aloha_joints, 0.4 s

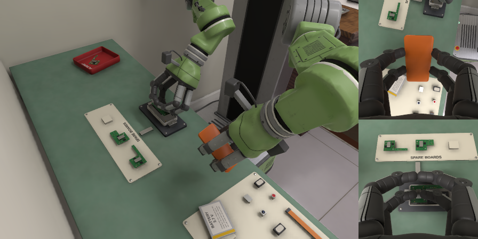R joints -53 -12 40 74 116 94 -60, 481 94 60, 67 -6 -74, -9 -100 0, 0, tips 18 -7 130, 18 6 130, -18 10 132, -18 -10 132. L joints 32 6 52 48 142 161 94, 502 318 121, 5 -54 -84, -100 -8 0, 40, tips 18 28 147, 18 -28 146, -18 -28 146, -18 28 146. Torso joints 614. Base. Camera 782 510 503, -48 -54 -69, -76 66 1
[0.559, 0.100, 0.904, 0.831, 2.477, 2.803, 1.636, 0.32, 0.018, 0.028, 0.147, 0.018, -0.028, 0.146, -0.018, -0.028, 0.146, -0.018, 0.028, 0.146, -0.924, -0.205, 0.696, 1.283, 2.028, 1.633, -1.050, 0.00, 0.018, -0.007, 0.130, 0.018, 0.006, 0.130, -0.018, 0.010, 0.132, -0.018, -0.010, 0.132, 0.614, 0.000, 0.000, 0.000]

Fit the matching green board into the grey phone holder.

[0.559, 0.099, 0.904, 0.832, 2.477, 2.803, 1.636, 0.20, 0.018, 0.015, 0.143, 0.019, -0.007, 0.139, -0.017, -0.008, 0.140, -0.017, 0.009, 0.140, -0.925, -0.196, 0.672, 1.269, 2.039, 1.604, -1.019, 0.00, 0.018, -0.006, 0.129, 0.018, 0.005, 0.129, -0.018, 0.005, 0.129, -0.018, -0.005, 0.129, 0.614, 0.000, 0.000, 0.000]
